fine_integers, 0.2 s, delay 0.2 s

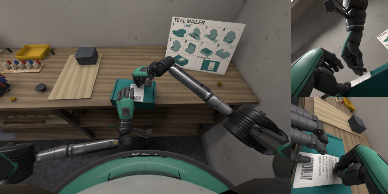R 493 27 949, 6 8 -99, 51 85 10, 0, tips 12 51 119, 22 45 123, 1 63 130, -12 51 121, -27 76 109. L 423 63 967, 95 -2 -32, -32 0 -95, 35, tips 21 -17 125, 21 -67 125, 4 -68 125, -12 -67 122, -28 -70 109. Base. Head -1 55. Camera 79 1 1436, 56 -1 -83, -2 -100 0
49300,2668,94863,8322,29846,1475,0,1161,5063,11907,2233,4515,12303,62,6297,13006,-1216,5069,12113,-2744,7563,10915,42326,6341,96667,-14362,14678,-10528,3525,2076,-1722,12533,2131,-6735,12545,441,-6758,12488,-1212,-6720,12178,-2768,-6993,10941,0,0,0,-198,9550

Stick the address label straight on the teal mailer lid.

50511,2189,94311,7861,30178,1419,27,1261,4163,12207,2292,5154,12583,340,4925,12515,-1215,5072,12113,-2782,7505,10917,38001,4746,96226,-13818,15344,-11096,5333,2300,24,12431,2129,-6804,12557,443,-6763,12485,-1210,-6737,12183,-2776,-7008,10942,-31,-44,-8,-200,9548
